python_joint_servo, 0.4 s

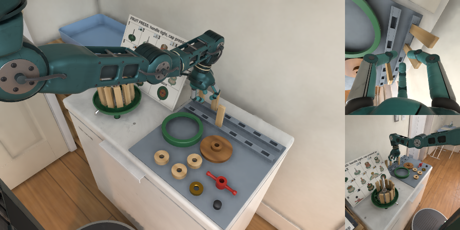R joints -8 59 30 5 -109 10, 659 88 121, 34 2 -94, 94 -3 34, 27, tips 0 -22 152, 19 11 152, -19 11 152. Torso joints 759. Base. Camera 88 -459 789, 42 57 -71, 81 -59 1
arm.servo_j([-0.143, 1.035, 0.527, 0.085, -1.906, 0.170])
arm.gripper.move(0.027)
arm.move_thumb(0.000, -0.022, 0.152)
arm.move_index(0.019, 0.011, 0.152)
arm.move_middle(-0.019, 0.011, 0.152)
torso.move(0.759)
base.move(0.000, 0.000, 0.000)

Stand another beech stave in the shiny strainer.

arm.servo_j([-0.046, 1.055, 0.596, 0.384, -1.911, 0.782])
